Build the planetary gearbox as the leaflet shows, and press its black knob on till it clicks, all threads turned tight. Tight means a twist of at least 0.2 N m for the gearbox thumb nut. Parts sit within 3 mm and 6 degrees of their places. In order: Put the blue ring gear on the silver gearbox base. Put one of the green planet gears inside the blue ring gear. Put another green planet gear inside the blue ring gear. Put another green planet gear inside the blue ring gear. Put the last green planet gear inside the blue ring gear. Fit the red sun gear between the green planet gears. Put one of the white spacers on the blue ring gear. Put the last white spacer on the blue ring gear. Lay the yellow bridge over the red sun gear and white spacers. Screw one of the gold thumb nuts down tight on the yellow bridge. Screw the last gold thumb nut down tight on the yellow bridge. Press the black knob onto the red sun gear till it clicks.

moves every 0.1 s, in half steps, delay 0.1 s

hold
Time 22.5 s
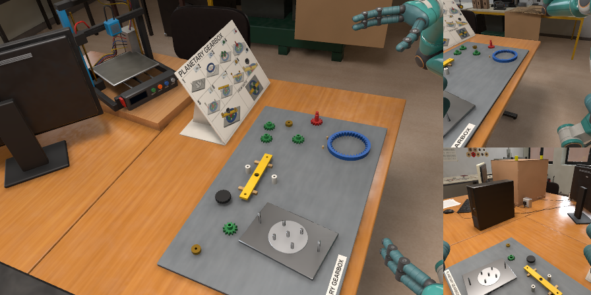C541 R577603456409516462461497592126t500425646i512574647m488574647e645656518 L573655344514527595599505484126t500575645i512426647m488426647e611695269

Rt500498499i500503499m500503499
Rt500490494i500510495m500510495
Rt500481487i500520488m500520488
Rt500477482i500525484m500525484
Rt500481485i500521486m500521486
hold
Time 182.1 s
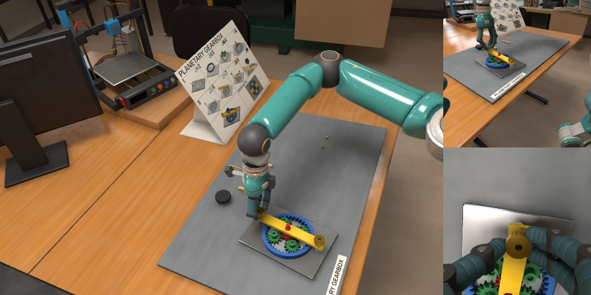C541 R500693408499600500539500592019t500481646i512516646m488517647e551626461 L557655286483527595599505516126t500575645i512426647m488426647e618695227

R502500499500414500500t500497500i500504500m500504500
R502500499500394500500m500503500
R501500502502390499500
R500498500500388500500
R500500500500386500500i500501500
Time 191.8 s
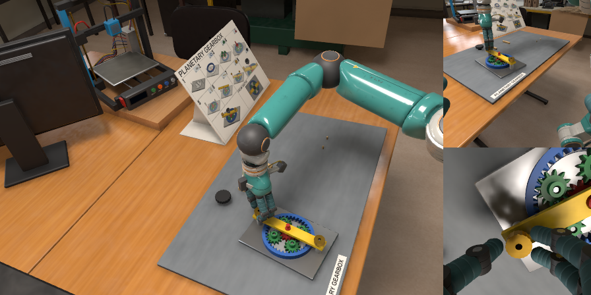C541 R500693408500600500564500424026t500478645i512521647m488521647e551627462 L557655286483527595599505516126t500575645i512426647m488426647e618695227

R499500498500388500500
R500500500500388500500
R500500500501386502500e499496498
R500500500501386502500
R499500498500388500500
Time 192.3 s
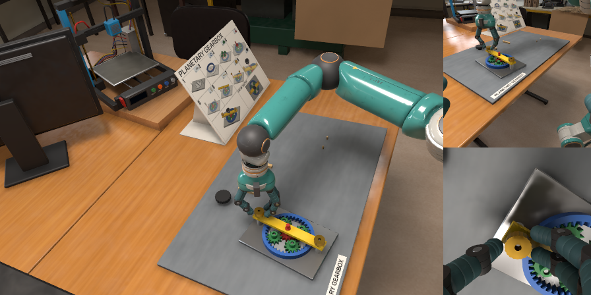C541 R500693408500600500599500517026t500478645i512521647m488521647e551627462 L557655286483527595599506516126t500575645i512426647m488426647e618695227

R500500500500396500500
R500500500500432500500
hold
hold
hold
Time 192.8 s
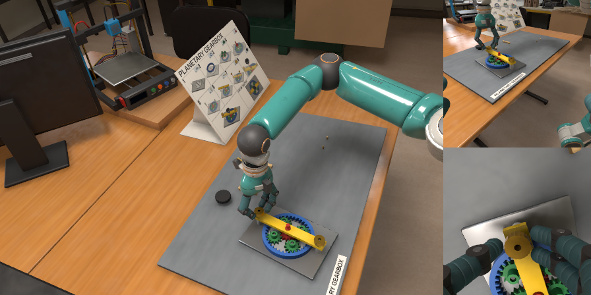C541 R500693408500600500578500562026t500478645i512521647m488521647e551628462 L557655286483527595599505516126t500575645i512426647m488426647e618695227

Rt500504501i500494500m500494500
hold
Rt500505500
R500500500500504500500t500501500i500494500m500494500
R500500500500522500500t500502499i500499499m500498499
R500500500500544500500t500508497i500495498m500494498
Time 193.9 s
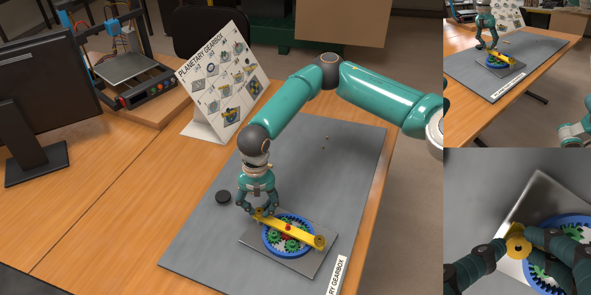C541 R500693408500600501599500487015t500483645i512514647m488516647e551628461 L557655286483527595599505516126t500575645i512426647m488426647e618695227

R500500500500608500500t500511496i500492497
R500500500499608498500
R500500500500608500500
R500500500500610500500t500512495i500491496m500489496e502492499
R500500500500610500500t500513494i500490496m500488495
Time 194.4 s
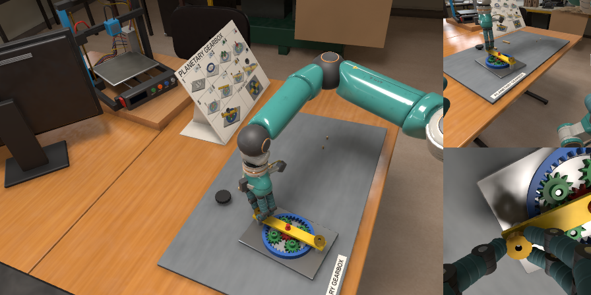C541 R500693408500600500543500410015t500483645i512514647m488516647e551628462 L557655286483527595599505516126t500575645i512426647m488426647e618695228

R500498500500610500500t500515494i500489496m500487495
R500500500500610500500
R498500501498608501500
R498498501500608500500
R498498501500610500500
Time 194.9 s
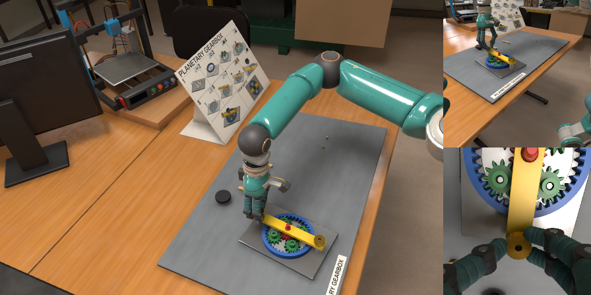C541 R500693408500600500439500421015t500483645i512514646m488515647e551627462 L557655286483527595599505516126t500575645i512426647m488426647e618695227

R498500501500610500500e499494498
R498500501500610500500
R498498501500610500500
R499500502500610500500
R499500502500608500500
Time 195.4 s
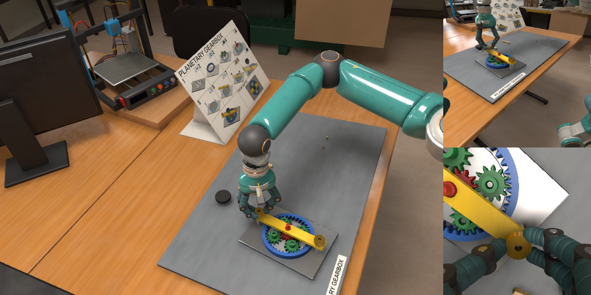C541 R500693408500600500400500510015t500483645i512514646m488515647e551627461 L557655286483527595599505516126t500575645i512426647m488426647e618695227

R501500502500608500500e499494498
R501500502500610500500
R501500502500610500500
R501500502500610500500
R501500502500610500500
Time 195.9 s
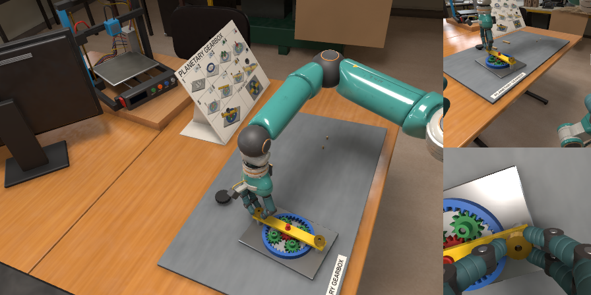C541 R500693407500600500455500589015t500483645i512514646m488515647e551626461 L557655286483527595599505516126t500575645i512426647m488426647e618695228

R501500502499608498500
R501500502499608498500e499494498
R501500502500602500500
R500498500500564500500
R502500499500524500500t500510496i500493497m500491496
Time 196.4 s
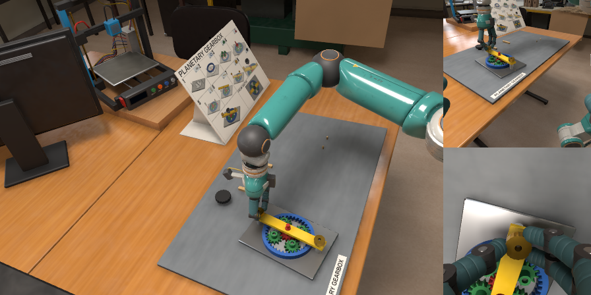C541 R500693408500600500536500593015t500483645i512514646m488515647e551626461 L557655286483527595599505516126t500575645i512426647m488426647e618695228

R502500499
hold
Rt500509497i500494498m500493498
Rt500503499i500498499m500497499
R500498500t500499500i500501500m500501500
R500498500500498500500t500498500i500502500m500502500
R500500500500492500500t500497500i500503500m500503500
R500500500500454500500t500497500i500503500m500503500
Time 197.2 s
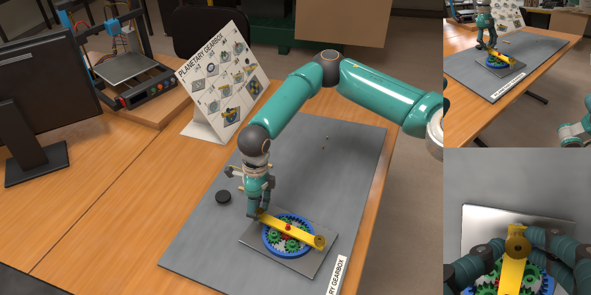C541 R500693408500600500539500592019t500480646i512516647m488517647e551626461 L557655286483527595599505516126t500575645i512426647m488426647e618695228

R502500499500414500500i500503500m500503500
R502500499500394500500t500499500i500504500
R500500500500388500500i500503500
R500500500500388500500m500501500e499496498
R501500502501388502500
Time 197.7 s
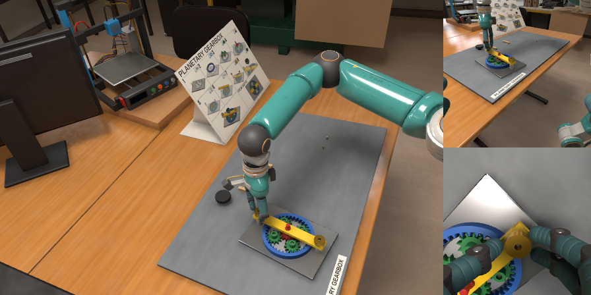C541 R500693408500600500459500591025t500478646i512520647m488520647e551626461 L557655286483527595599505516126t500575645i512426647m488426647e618695228

R501498502501388502500
R501500502502386499500
R500500500502386499500
R500500500500388500500
R501500502500388500500e502498501
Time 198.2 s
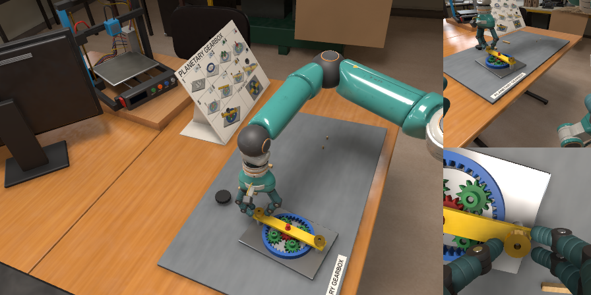C541 R500693408500600500401500511026t500478646i512521647m488521647e551627462 L557655286483527595599505516126t500575645i512426647m488426647e618695228

R501500502500388500500
R500500500500388500500
R500500500500388500500
R498500501500388500500e499494498
R498500501500386500500
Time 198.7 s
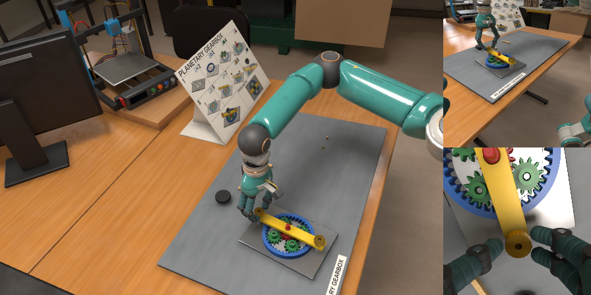C541 R500693408500600500439500420026t500478646i512521647m488521647e551627462 L557655286483527595599505516126t500575645i512426647m488426647e618695227

R498500501501386502500
R500502500501388502500
R500500500500388500500
R500500500502388499500
R498500499502388499500
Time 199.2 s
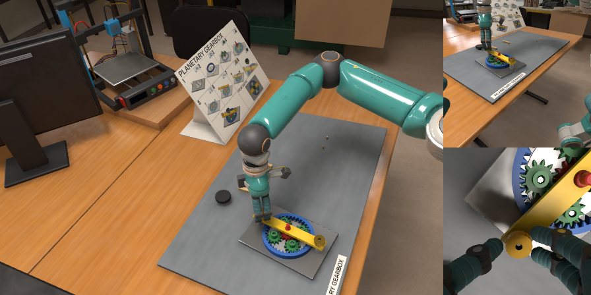C541 R500693408500600500538500407026t500478646i512521647m488521647e551627462 L557655286483527595599505516126t500575645i512426647m488426647e618695228

R499500498500386500500e499496498
R500500500500388500500
R500498500501388502500
R500500500500388500500
R500500500500386500500
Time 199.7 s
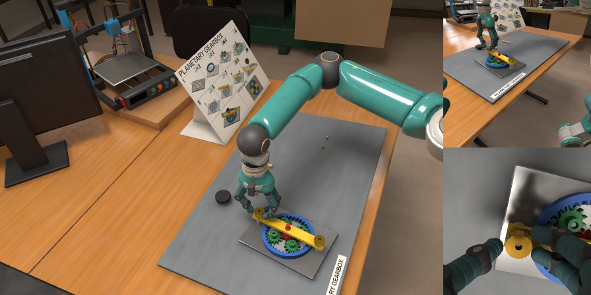C541 R500693408500600500599500485026t500478646i512521647m488521647e551628462 L557655286483527595599505516126t500575645i512426647m488426647e618695227

R499500498500388500500
R499500498500394500500
R500500500500434500500
R500500500501474502500
hold
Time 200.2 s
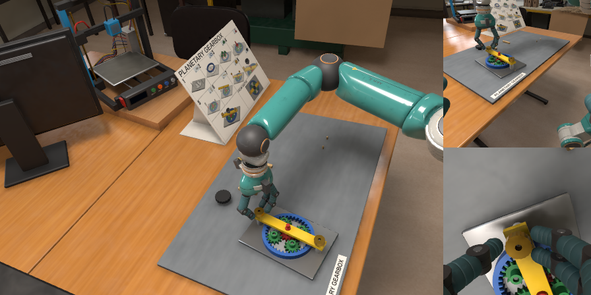C541 R499693408500600500580500560026t500478646i512521647m488521647e551629461 L557655286483527595599505516126t500575645i512426647m488426647e618695227

hold
R500500500500502500500t500505500i500496500m500495500
Rt500506500i500495500e499494498
R500500500500502500500m500495500
R500500500500506500500t500501500i500495500m500494500
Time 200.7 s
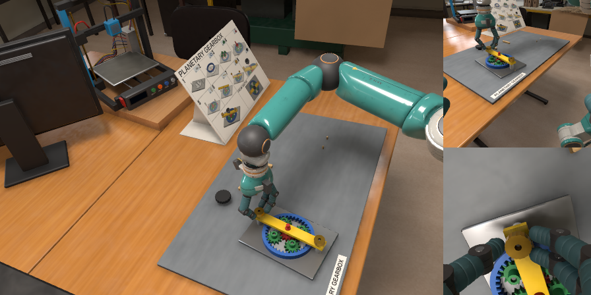C541 R500693408500600500579500562019t500481646i512518647m488518647e551628461 L557655286483527595599505516126t500575645i512426647m488426647e618695228

R500500500500522500500t500502499i500499499m500498499
R500500500500542500500t500508497i500496498m500495498
R500500500500572500500t500514494i500492497m500491496
R501500502499596498500t500517493i500489496m500488495
R501500502498606499500
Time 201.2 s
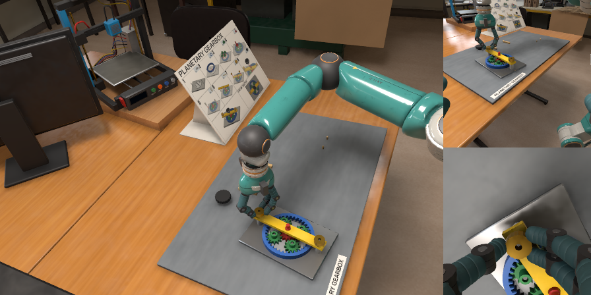C541 R499693408500600500597500525016t500483645i512516646m488516646e551628461 L557655286483527595599505516126t500575645i512426647m488426647e618695228

R500500500500608500500e502494499
R502500499500608500500
R502498499500608500500t500515494
R500500500500610500500
R500500500500610500500
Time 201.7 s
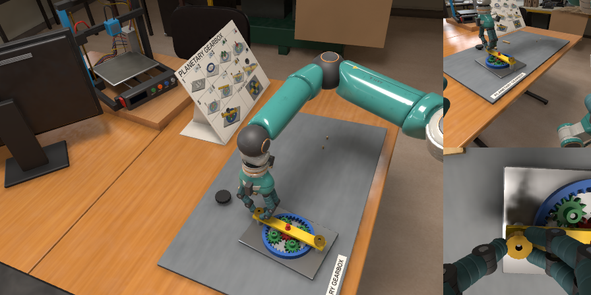C541 R500693408500600500574500433015t500483645i512515646m488516646e551628462 L557655286483527595599505516126t500575645i512426647m488426647e618695227

R500498500498608501500e502492499
R500500500498608501500
R500500500500610500500
R499500498500610500500
R499500498500608500500
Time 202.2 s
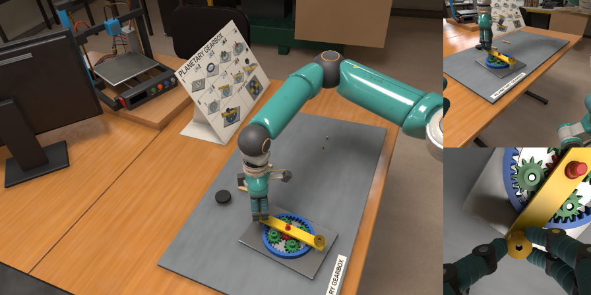C541 R500693408500600500483500401015t500483645i512515646m488516646e551627462 L557655286483527595599505516126t500575645i512426647m488426647e618695227

R499498498498608501500
R499500498498610501500e499494498
R499500498500610500500
R498498499500610500500
R498500501498608501500
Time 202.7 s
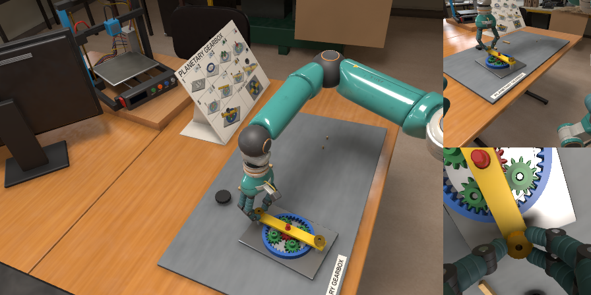C541 R500693408500600500408500461015t500483645i512515646m488516646e551627461 L557655286483527595599506516126t500575645i512426647m488426647e618695228

R498500501498608501500
R498500501500610500500
R498500501500610500500e499494498
R498500501500610500500
R498500501500608500500
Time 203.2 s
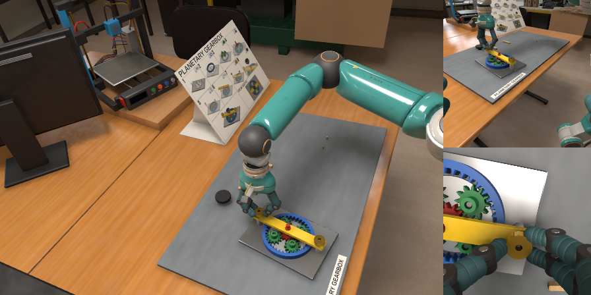C541 R500693408500600500418500557015t500483645i512515646m488516646e551626461 L557655286483527595599505516126t500575645i512426647m488426647e618695228

R498500501500608500500
R498500501500610500500
R499500502500610500500
R499500502500610500500e502490499
R501500502500602500500
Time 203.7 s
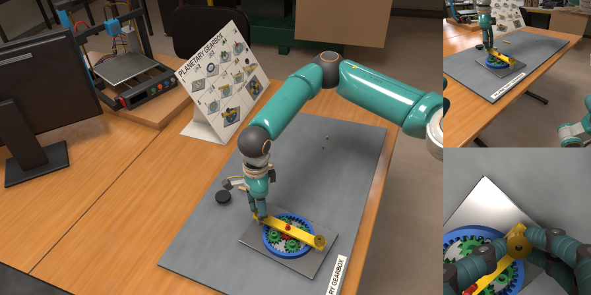C541 R500693407500600500503500600015t500483645i512515646m488516646e551626461 L557655286483527595599505516126t500575645i512426647m488426647e618695228

R501498502500564500500
R501500502500524500500
hold
hold
Rt500511495i500493497m500492497
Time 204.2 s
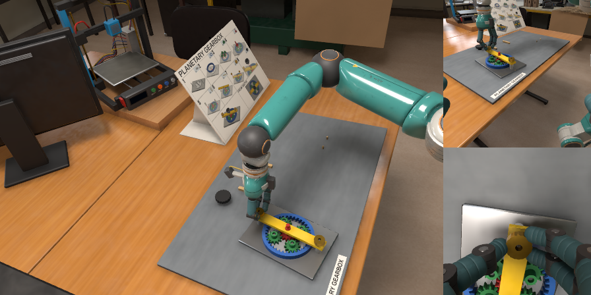C541 R500693408500600500541500591015t500483645i512515646m488516646e551626461 L557655286483527595599505516126t500575645i512426647m488426647e618695228

R501498502499498498500t500504499i500498499m500497499
Rt500499500i500501500m500501500
R500498500500490500500t500498500i500502500m500502500
R502500499501454502500t500497500i500504500m500504500
R502500499500414500500
R500500500500392500500i500502500
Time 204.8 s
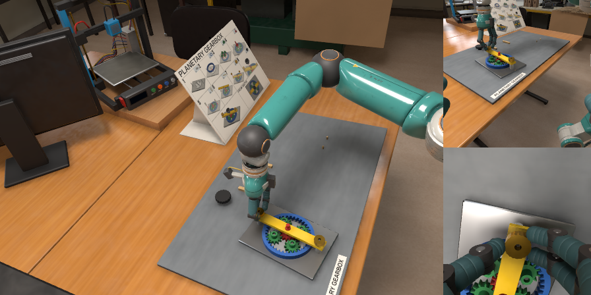C541 R500693408500600500519500598022t500479646i512518646m488518646e551626461 L557655286483527595599505516126t500575645i512426647m488426647e618695228

R500500500500388500500
R502500499500388500500i500501500m500501500
R502500499500388500500
R501500502500386500500e502498501
R501500502500386500500t500499499
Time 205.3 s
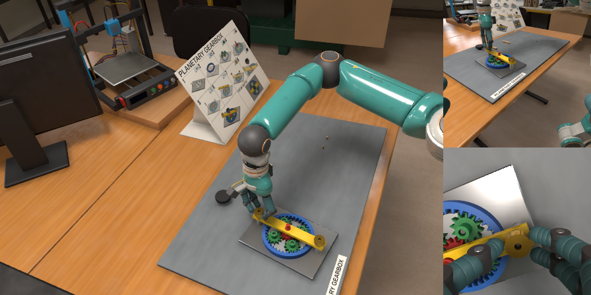C541 R500693408500600500426500567024t500479646i512520646m488520646e551627462 L557655286483527595599505516126t500575645i512426647m488426647e618695228

R500500500501388502500i500501500
R500500500501388502500t500499500i500501501
R500500500500386500500e502496501
R501500502500388500500m500501500
R498500501500388500500
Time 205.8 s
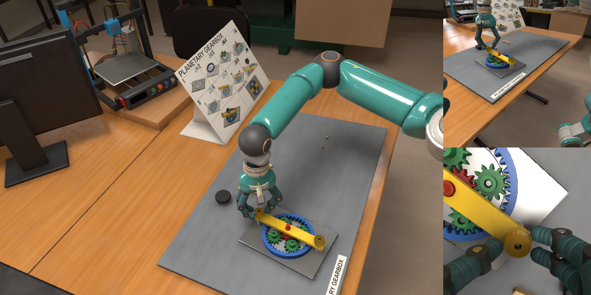C541 R500693408500600500405500470026t500478646i512521647m488520646e551626462 L557655286483527595599505516126t500575645i512426647m488426647e618695227

R498500501502388499500
R500500500502386499500
R500500500500386500500e499496498
R500500500500388500500
R498500501501388502500
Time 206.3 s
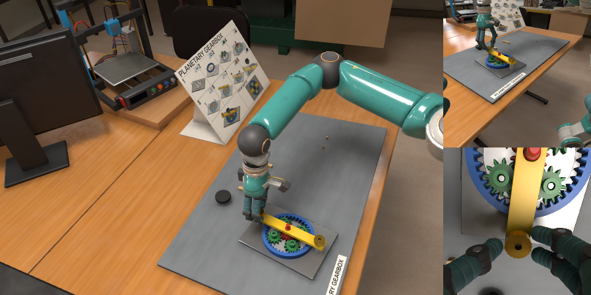C541 R500693408500600500477500403026t500478646i512521647m488521646e551627462 L557655286483527595599505516126t500575645i512426647m488426647e618695227

R498502501501386502500
R500500500500386500500
R500500500500388500500
R500500500500388500500e499496498
R500500500502386499500
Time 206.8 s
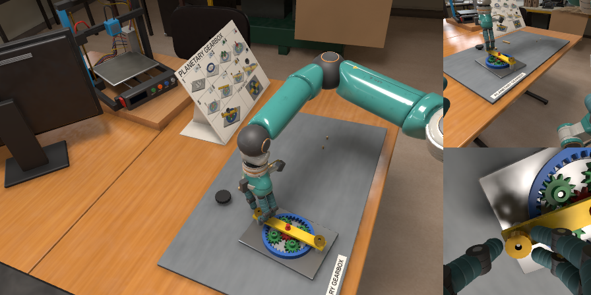C541 R500693408500600500572500430026t500478646i512521647m488521646e551627462 L557655286483527595599505516126t500575645i512426647m488426647e618695227

R498498499501388502500
R499500498500388500500
R500500500500388500500
R500500500500386500500
R500500500501394502500e499496498
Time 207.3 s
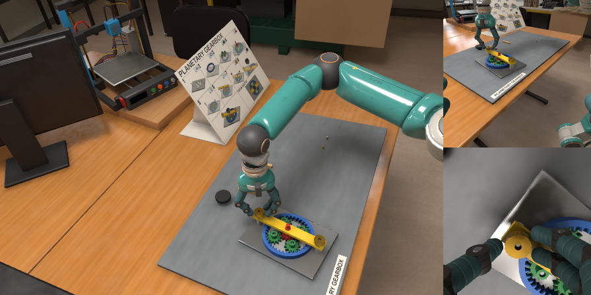C541 R500693408500600500596500526026t500478646i512521647m488521646e551628462 L557655286483527595599505516126t500575645i512426647m488426647e618695227

R502500499501434502500
R500500500500476500500
hold
R500500500500500500500
hold
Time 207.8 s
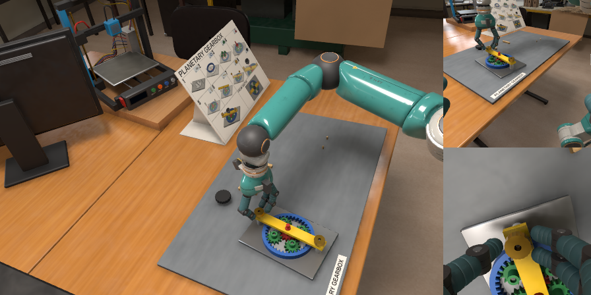C541 R500693408500600500578500562026t500478646i512521647m488521646e551628462 L557655286483527595599505516126t500575645i512426647m488426647e618695228

Rt500505500i500495500m500496500
Ri500494500
Rt500505500m500495500
Rt500500499i500494500m500495500
R500500500i500494499m500495500
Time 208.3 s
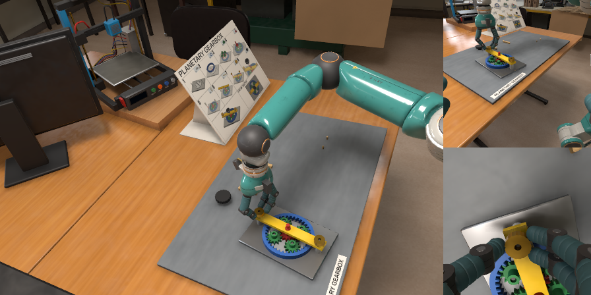C541 R500693408500600500578500562019t500481646i512516647m488517647e551628462 L557655286483527595599505516126t500575645i512426647m488426647e618695228

Ri500499499m500498500
Rt500512497i500493497m500495498
Rt500521492i500487494m500488495
R499500498500506500500t500527488i500480492m500482492
R500500500500540500500i500480491m500482492
R500500500500576500500
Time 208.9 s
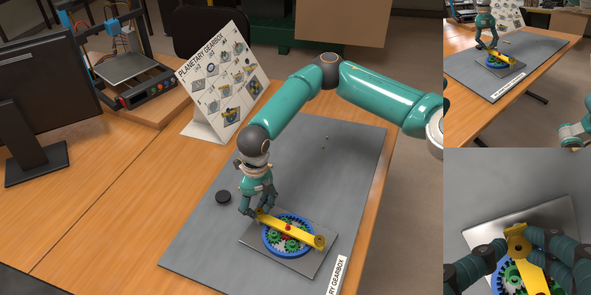C541 R499693408500600500585500552014t500484645i512514646m488515646e551628461 L557655286483527595599505516126t500575645i512426647m488426647e618695228

R502500499500594500500m500481492
R502500499500596500500
R502500499500598500500
R502498499500598500500e502492499
R500498500498596501500
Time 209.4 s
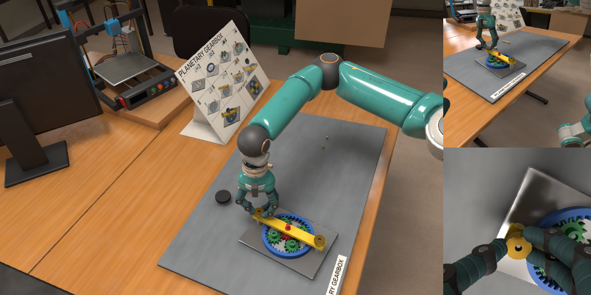C541 R500693408500600501595500468014t500483645i512513646m488515646e551628462 L557655286483527595599505516126t500575645i512426647m488426647e618695228

R500500500498598501500
R500500500499598498500
R499500498499598498500
R499498498500596500500
R499498498500598500500
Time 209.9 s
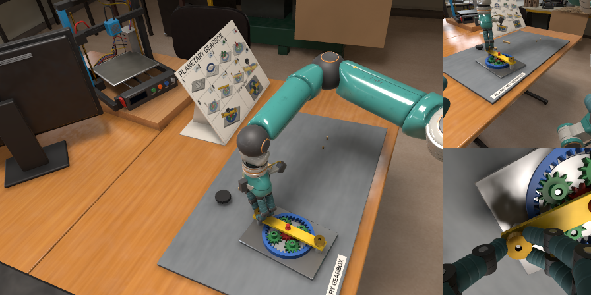C541 R500693408500600500534500406014t500483645i512513646m488515646e551628462 L557655286483527595599505516126t500575645i512426647m488426647e618695228

R499500498500598500500e502492499
R499500498500596500500
R498498499500580500500
R498498501500564500500
R498500501500554500500
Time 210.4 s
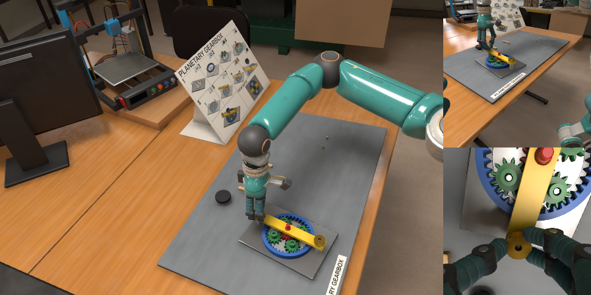C541 R500693408501600500458500409014t500483645i512513646m488515646e551627461 L557655286483527595599505516126t500575645i512426647m488426647e618695227

R498500501500554500500
R498498501501554502500
R498500501501554502500
R498500501500554500500
R498498501500554500500
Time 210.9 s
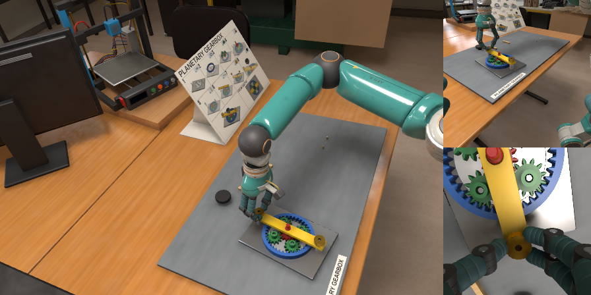C541 R500693408500600500420500440014t500483645i512513646m488515646e551627462 L557655286483527595599505516126t500575645i512426647m488426647e618695227

R498500501500552500500
R498500501500552500500i500482492m500481491
R498498501500554500500
R498500501500554500500e499492498
R498500501500554500500
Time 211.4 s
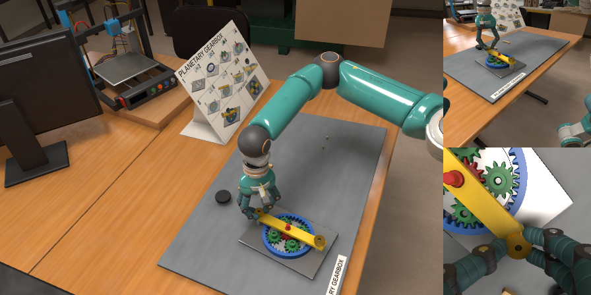C541 R500693408500600500402500480014t500483645i512513646m488515646e551627461 L557655286483527595599505516126t500575645i512426647m488426647e618695227

R499498502500554500500
R499500502500554500500
R499500502500554500500
R498498501500554500500
R499500502500552500500
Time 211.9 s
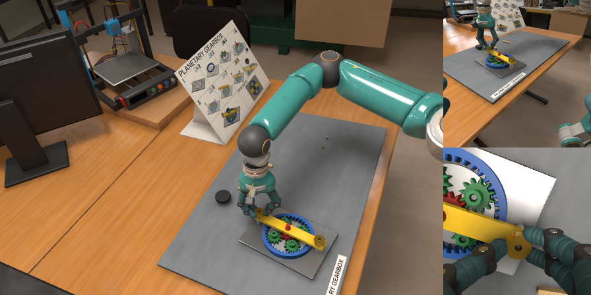C541 R500693408500600500404501528014t500483645i512513646m488515646e551626461 L557655286483527595599505516126t500575645i512426647m488426647e618695228

R499500502500540500500
R501498502500526500500
R501500502500520500500
R501500502500518500500
R501498502500518500500
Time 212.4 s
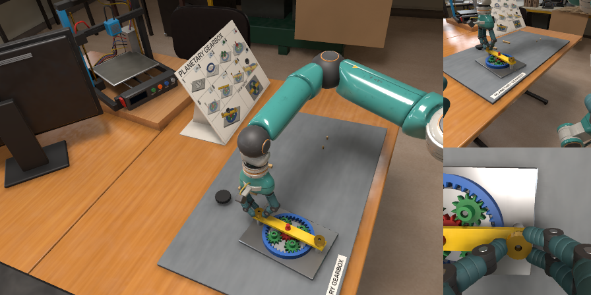C541 R500693408500600499417501556014t500483645i512513646m488515646e551627461 L557655286483527595599505516126t500575645i512426647m488426647e618695228

R499500502500518500500
R501500502500518500500
R500500500500498500500
hold
hold
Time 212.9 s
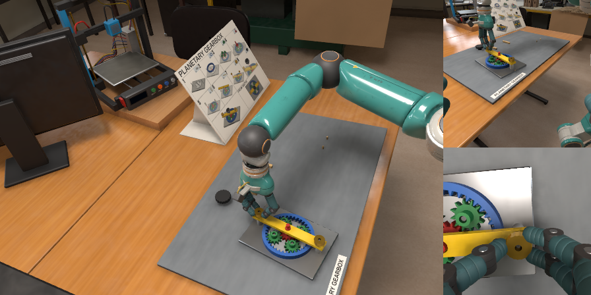C541 R500693407500600499420501560014t500483645i512513646m488515646e551627461 L557655286483527595599505516126t500575645i512426647m488426647e618695228

hold
hold
R500500500500516500500
R500500500500530500500
R500500500500524500500
hold
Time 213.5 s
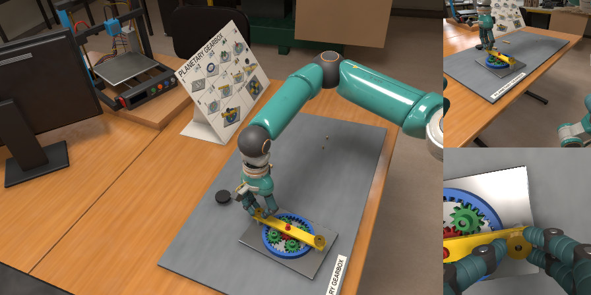C541 R500693407500600499429500570014t500483645i512514646m488515646e551627462 L557655286483527595599505516126t500575645i512426647m488426647e618695228

hold
R500500500500500500500t500518492i500487495m500485494
Rt500506498i500495499m500495498
R500500500500500500500t500499500i500501500m500501500
Rt500498500i500502500m500502500
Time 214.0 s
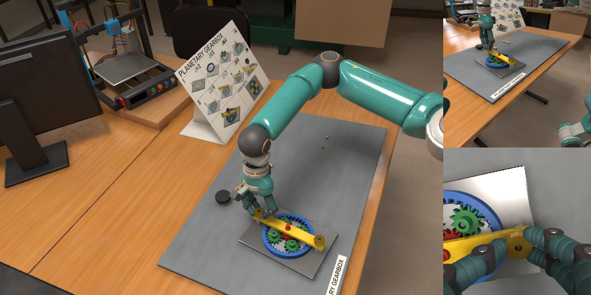C541 R500693407500600500429500570016t500482645i512514647m488517646e551627461 L557655286483527595599505516126t500575645i512426647m488426647e618695228

Rt500497500i500503500m500503500
R500500500t500496500i500504500m500504500
R500496500t500487500i500515500m500512500
R500492500t500483500i500520500m500517500
R499478502t500486500i500517500
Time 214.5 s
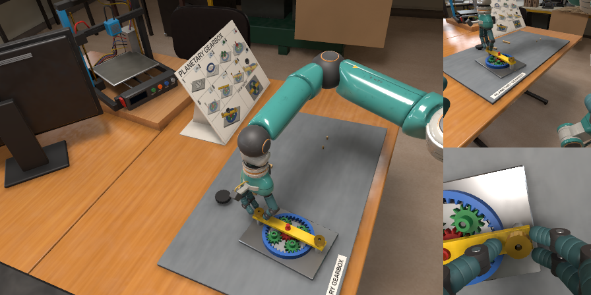C541 R500693407500600500429500570033t500474646i512523647m488524647e551627461 L557655286483527595599505516126t500575645i512426647m488426647e618695228

R495466505
R488468516502500508500i500503500
R478478527505502517500
R474488534507504527500
R472494534506504531500
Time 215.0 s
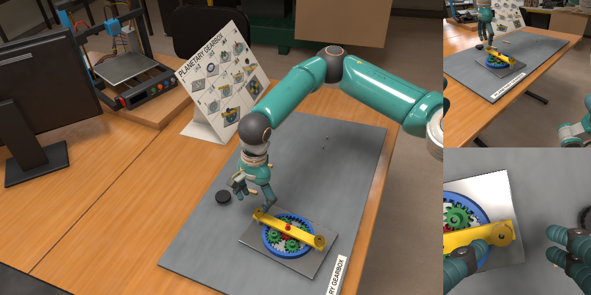C541 R496686413489599503431490571056t500463645i512536647m488536646e555623464 L557655286483527595599505516126t500575645i512426647m488426647e618695228

R470498535507504533500
R469504537509504533500
R467510540508504531500
R466516542505504528500
R462524545503502518500
